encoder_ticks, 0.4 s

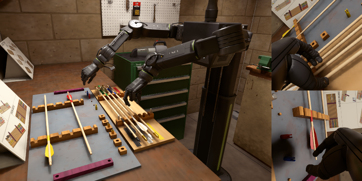R joints 98 26 -124 68 60 -37 29, 715 -203 85, 25 -43 -87, 86 50 0, 10, tips 13 23 104, 13 55 105, 5 37 62, -8 34 55, -18 33 50. L joints 99 36 -117 101 53 -56 82, 583 134 81, 0 0 -100, -100 0 0, 31, tips 13 -17 104, 20 -59 105, 5 -62 105, -8 -34 56, -18 -33 50. Torso joints 781. Base. Camera 917 848 445, -41 -84 -36, -90 43 1
3159,2338,636,2822,2728,1629,2380,10,13,23,104,13,55,105,5,37,62,-8,34,55,-18,33,50,3174,2463,720,3196,2655,1414,2981,31,13,-17,104,20,-59,105,5,-62,105,-8,-34,56,-18,-33,50,781,0,0,2048

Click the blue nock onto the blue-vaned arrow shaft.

3158,2338,636,2822,2727,1628,2381,10,13,23,105,13,56,106,6,37,62,-8,34,55,-17,33,49,3174,2465,720,3194,2658,1417,2976,17,13,-24,105,20,-51,105,5,-54,105,-8,-34,56,-18,-33,49,781,0,0,2048
